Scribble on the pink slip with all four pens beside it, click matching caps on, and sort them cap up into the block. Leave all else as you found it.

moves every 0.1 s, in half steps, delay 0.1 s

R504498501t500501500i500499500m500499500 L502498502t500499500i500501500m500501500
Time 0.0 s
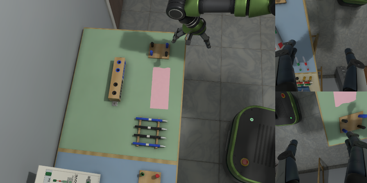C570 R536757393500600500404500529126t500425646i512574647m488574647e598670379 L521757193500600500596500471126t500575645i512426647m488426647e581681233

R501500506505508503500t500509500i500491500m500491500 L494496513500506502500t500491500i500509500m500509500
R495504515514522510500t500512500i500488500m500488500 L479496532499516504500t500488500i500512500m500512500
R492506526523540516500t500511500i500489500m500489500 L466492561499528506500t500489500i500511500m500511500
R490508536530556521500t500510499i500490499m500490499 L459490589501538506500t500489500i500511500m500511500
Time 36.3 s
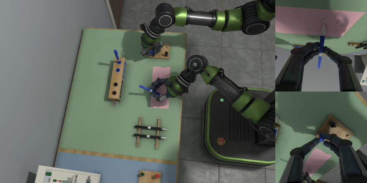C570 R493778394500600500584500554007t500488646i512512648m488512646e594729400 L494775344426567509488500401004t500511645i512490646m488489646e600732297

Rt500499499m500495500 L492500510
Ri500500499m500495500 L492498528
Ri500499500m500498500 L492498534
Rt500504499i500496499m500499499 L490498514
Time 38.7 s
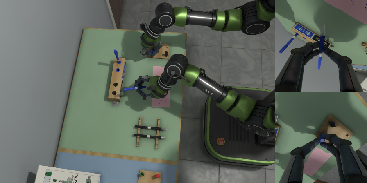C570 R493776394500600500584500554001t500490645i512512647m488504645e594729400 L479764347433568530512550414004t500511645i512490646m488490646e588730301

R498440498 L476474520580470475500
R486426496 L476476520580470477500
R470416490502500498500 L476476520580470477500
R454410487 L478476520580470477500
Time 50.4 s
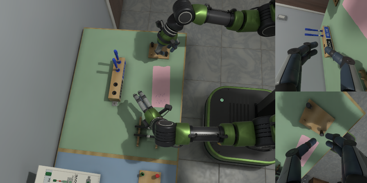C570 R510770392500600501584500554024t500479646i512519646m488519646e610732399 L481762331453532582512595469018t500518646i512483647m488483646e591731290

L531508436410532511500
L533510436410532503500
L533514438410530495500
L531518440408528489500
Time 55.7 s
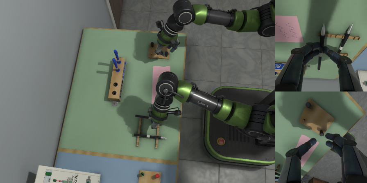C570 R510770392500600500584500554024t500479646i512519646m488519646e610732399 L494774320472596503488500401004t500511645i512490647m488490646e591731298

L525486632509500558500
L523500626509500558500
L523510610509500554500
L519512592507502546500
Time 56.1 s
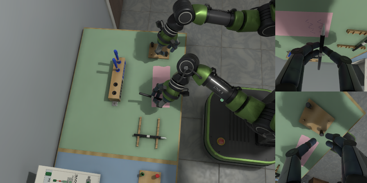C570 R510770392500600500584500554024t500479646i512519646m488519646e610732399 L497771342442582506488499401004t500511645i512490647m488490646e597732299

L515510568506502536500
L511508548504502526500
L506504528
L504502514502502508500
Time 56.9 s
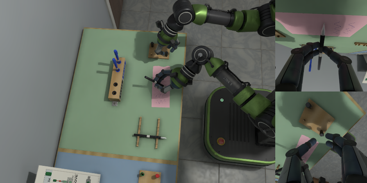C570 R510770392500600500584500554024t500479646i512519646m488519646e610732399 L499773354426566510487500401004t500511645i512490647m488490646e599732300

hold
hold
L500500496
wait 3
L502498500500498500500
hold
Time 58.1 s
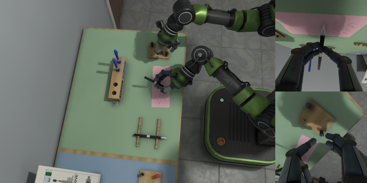C570 R510771392500600500584500554024t500479646i512519646m488519646e610732399 L499774354426567509488500401004t500511645i512490647m488490646e598732300

R502532500 L498510502
R502528500 L494506506
R502520500t500504500i500496500m500496500 L494502512
R502512500t500505500 L492500516
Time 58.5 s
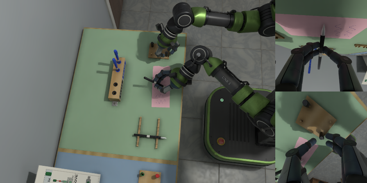C570 R510776392500600500584500555024t500479646i512519646m488519646e611732399 L499775354427567509488500401004t500511645i512490647m488490646e598732301

Rt500505500i500496500m500496500 L492500516
Rt500505500i500495500m500496500 L490500500
Rt500505500m500496500 L490498482
Rt500505500i500495500m500496500 L488498468
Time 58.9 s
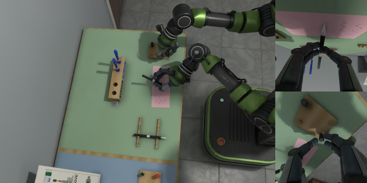C570 R510778392500600500584500555012t500485646i512514646m488514646e611732399 L497775356427567509488500401004t500511645i512490647m488490646e596731303

Rt500505500i500495500m500496500 L488498466
Rt500501500i500499500m500496500 L490500486
Ri500500499m500496500 L492500508
Ri500500499m500495500 L492500528
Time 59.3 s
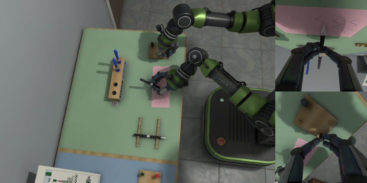C570 R511778392500600500584500555006t500488646i512512647m488510646e611732399 L495775353427567509488500401004t500511645i512490647m488490646e596731302

Rm500495500 L490498532
Rt500502499i500499500m500500499 L490498514i500514495m500513494
Rt500506498i500496499m500499499 L490500490
Rt500508497i500493498m500497498 L490498470
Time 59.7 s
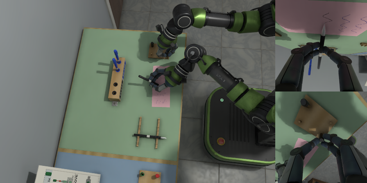C570 R510778392500600500584500555005t500488646i512513647m488506646e611732399 L493775356427567509489500401004t500511645i512490647m488490646e594731305

Rt500508496i500492497m500496498 L490498466
Rt500507497i500491496 L490498484500500502500
L490500510
L490500528
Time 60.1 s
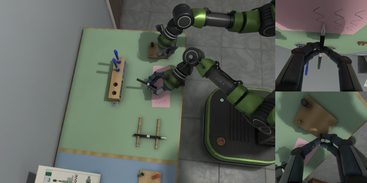C570 R511778392500600500584500555000t500492644i512513647m488503644e611732399 L491775353426567509488500401004t500511645i512490647m488490646e594731304

Rt500505498 L490500534
L490498514
L490500490
L490498470
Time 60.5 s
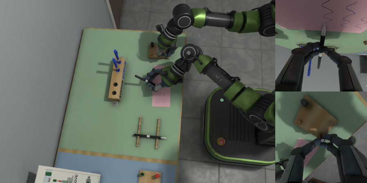C570 R510778392500600500584500555000t500491644i512513646m488503644e611732399 L489775357426567508489500401004t500511645i512490647m488490646e592730306

L488496464
L486476472
L480458484506498498500
L476448494524492494500
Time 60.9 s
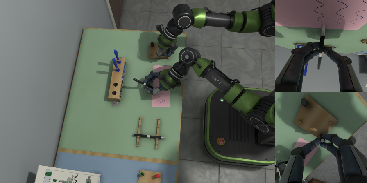C570 R510778392500600500584500555000t500491644i512513646m488503644e611732399 L487774352426567509489500401004t500511645i512490647m488490646e592730304

L472452498544482488500
R502486500 L472462496562476483500
R500472498 L472468496572472479500
R498452498 L472472494578470477500
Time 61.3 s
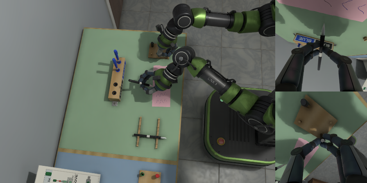C570 R510777392500600500584500555000t500491644i512513646m488503644e611732399 L482767352430569519499525403004t500511645i512490647m488490646e589730304

R494436494 L472472494580470477500
R474424486 L474474494580470477500
R454418477 L474474494580470477500
R432420467502500498500t500504499i500490496m500499500 L474474494580470477500
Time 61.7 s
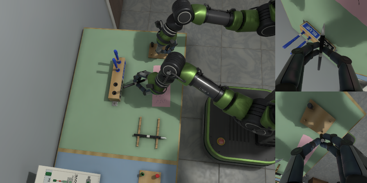C570 R508767391500600500584500555000t500491644i512513646m488503644e605731399 L478763352434565537520563425004t500511645i512490647m488490646e585729302

R420422461 L472476494582470477500
R414424457504500496500 L474476496582470477500
R411422455 L474478496582470475500
R411422455504500498500 L476476496580470477500
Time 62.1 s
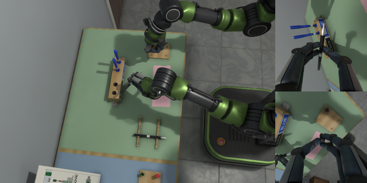C570 R495754385502600502584498555000t500490645i512512646m488503644e588727397 L473759351434553553540585465004t500511645i512490647m488490646e583729298

R412422457 L474478496580470477500
R412424457504500498500 L474482496580470477500t500484493i500515493
R412424457 L470488496582470477500
R412424457504500498500 L468494498582470477500
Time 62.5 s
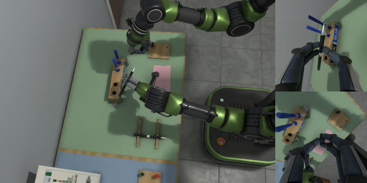C570 R480742378503600504583495555000t500490645i512512646m488502644e570717393 L468755351430536562554583512004t500511645i512490647m488490646e582729295

R412424457 L466498498582470477500
R413428449504500500500 L464500498580470477500
R415436441 L464502498580470477500
R427454427502500500500 L464502498580468477500
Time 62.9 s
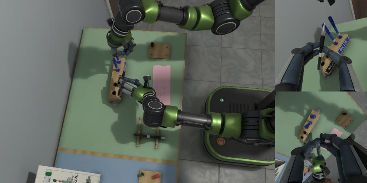C570 R466732372504600506583493555000t500490645i512512646m488502644e558708390 L463755351424520562559563551004t500511645i512490647m488490646e580729294

R441474415 L466502500580468477500
R457492414 L468500500574470479500
R471500422 L472500500566474481500
R481504438 L480500498552480485500
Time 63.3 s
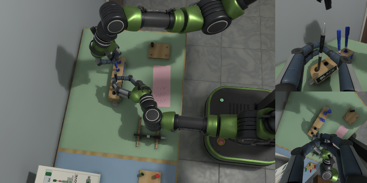C570 R454726357505600507583492554000t500490645i512512646m488502644e547694381 L456755351415504552552521583004t500511645i512490647m488490646e577728295

R488504456i500492497 L486500500538484490500
R494502474t500502499i500494498m500502501 L492500500
Ri500495498m500503501 L498498502510496498500
hold
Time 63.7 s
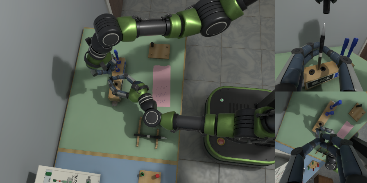C570 R452727350505600507583492555001t500490645i512512646m488503645e545691378 L453755351411499545545500589004t500511645i512490647m488490646e576727295

L502498502
hold
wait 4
R504498502 L504496502
L504496504
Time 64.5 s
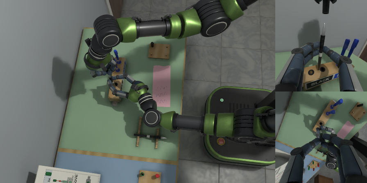C570 R452727350505600507583493555002t500490645i512512646m488505645e545691378 L453755351411499545545499589004t500511645i512490647m488490646e575727295

hold
hold
hold
R504506502498500504500 L502502500502500500500
R506516502494500508500 L502506498
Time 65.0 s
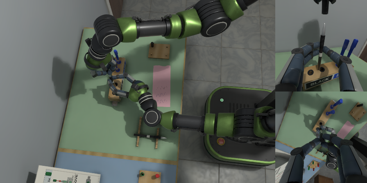C570 R452727350505600507583493555002t500490645i512512646m488505645e546691378 L453755351411499545545499589004t500511645i512490647m488490646e576727296

R506524502492500510500 L502508498
R506528502492502508500 L502508500502500500500
R504532502 L502504500
R504532502
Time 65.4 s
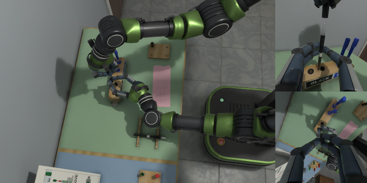C570 R452731350500600503584499554002t500490645i512512646m488505645e549696380 L453756351411498545545498589004t500511645i512490647m488490646e575727296

R502532502498500502500
R502528502
R502522502
R504516502t500502499i500496499
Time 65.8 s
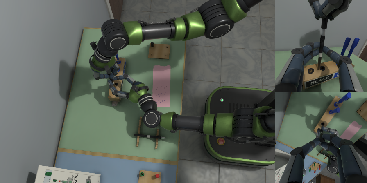C570 R452737350499600502584500554002t500490645i512512646m488505645e550698380 L453757351411498545545497589004t500511645i512490647m488490646e575727296

R504510500t500501500i500499500
Rt500499500i500501500m500501500
R502500500t500498500i500502500m500503500
Rt500496500i500503500m500504500
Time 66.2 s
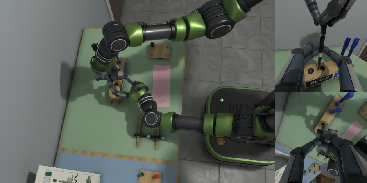C570 R452738350499600502584500554004t500489645i512513647m488506645e550698380 L453757351411498545545498589004t500511645i512490647m488490646e575727296

Rt500495500i500504500m500505500
Rt500493500i500506500m500510501
Ri500503500m500509501
Rm500507501
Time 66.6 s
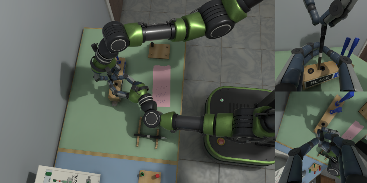C570 R452738350499600502584500554016t500482645i512518647m488513646e550698380 L453757351411498545545498589004t500511645i512490647m488490646e575727296

Rm500504501
Rt500499500
R504490502
R504480502
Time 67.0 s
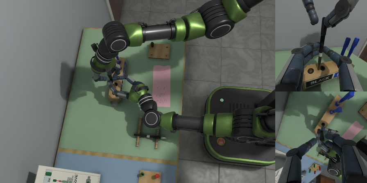C570 R452738350499600502584500554022t500480645i512519647m488518647e550698380 L453757351411498545545498589004t500511645i512490647m488490646e575727296

R502472502
R504468504
R518472518500500498500
R530478530498500498500
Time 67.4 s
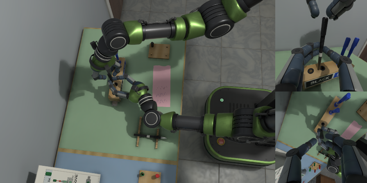C570 R452734350499600502584500554022t500480645i512519647m488518647e550697380 L453757351411498545545498589004t500511645i512490647m488490646e575727296

R528492530
R518500518 L504498502
R508508508
R504514502
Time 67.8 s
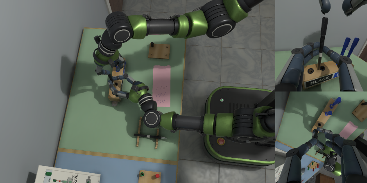C570 R456733354500600501584500554022t500480645i512519647m488519647e552701383 L453757351411498545545498589004t500511645i512490647m488490646e575727296

R502516502
R502516500
R504516502
R504518502
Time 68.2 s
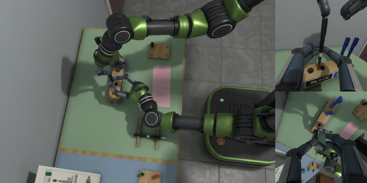C570 R456735354499600500584501554021t500481645i512519647m488519647e553701383 L453757351411498545545498589004t500511645i512490647m488490646e575727296

R504518502
R504516502
R504504504t500497502
R504492504
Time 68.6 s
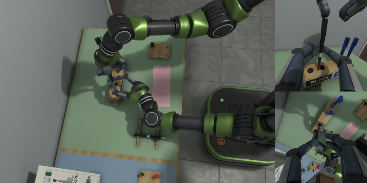C570 R456735354499600500584501554020t500482644i512519647m488519647e553702383 L453757351411498545545498589004t500511645i512490647m488490646e575727296

R504478504t500496503
R504468502t500497502
R504468500t500499500
Rt500501499
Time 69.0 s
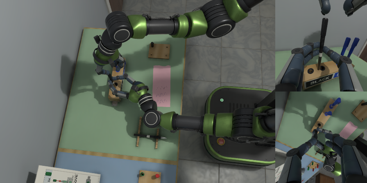C570 R456732354500600501584500554024t500478647i512519647m488519647e552701383 L453757351411498545545498589004t500511645i512490647m488490646e575727296

R504490500t500502499
hold
hold
hold
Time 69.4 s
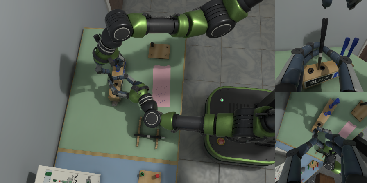C570 R456731354500600501584500554022t500480646i512519647m488519647e552700382 L453757351411498545545498589004t500511645i512490647m488490646e575727296

L502494506
L502490514500502500500
L504490520
L504494522
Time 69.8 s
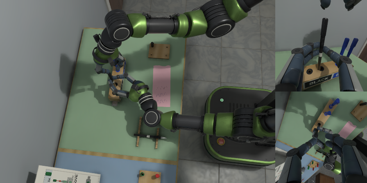C570 R456730354500600501584500554022t500480646i512519647m488519647e552700382 L453756352411498545546497589004t500511645i512490647m488490646e575727296

L504500516
L502504508
L502510504
L502514502
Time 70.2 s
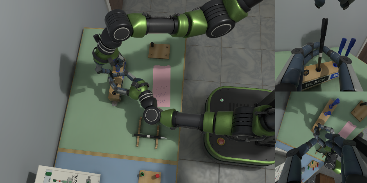C570 R456731354500600501584500554022t500480646i512519647m488519647e552700383 L453757354411498546546497589004t500511645i512490647m488490646e574727297

L502520500
L502526500
L502532500
L502534500
